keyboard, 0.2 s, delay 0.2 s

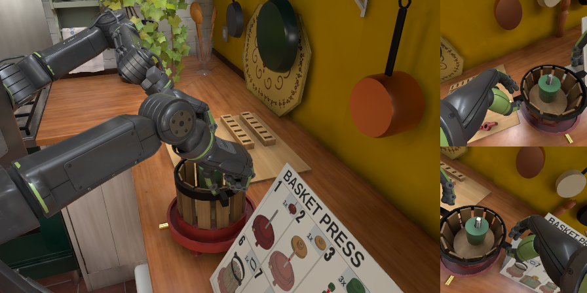R 7 393 511, -4 98 17, 94 -2 34, 23, tips 15 28 125, 24 65 126, 6 66 126, -10 40 66, -22 39 59. L -55 397 689, 14 94 -32, -94 3 -34, 24, tips 15 -27 125, 24 -65 126, 6 -66 125, -10 -40 66, -22 -40 59. Base. Camera 1502, 0 51 86, 100 1 0

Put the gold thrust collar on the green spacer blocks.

R> d1 r2 L> r2
